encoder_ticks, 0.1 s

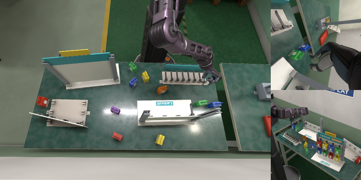R joints 73 27 -118 101 8 -44 34, 503 -9 220, 56 -24 -79, 28 96 -9, 14, tips 13 20 105, 13 58 105, 6 36 63, -8 34 55, -18 33 50. Torso joints 824. Base. Camera 659 -509 920, -32 14 -94, 30 95 4
2880,2352,710,3199,2144,1552,2436,14,13,20,105,13,58,105,6,36,63,-8,34,55,-18,33,50,824,0,0,2048

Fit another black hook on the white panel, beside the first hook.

2814,2299,712,3226,2083,1440,2463,14,12,20,105,13,58,105,6,36,62,-8,33,56,-18,33,49,823,0,0,2048
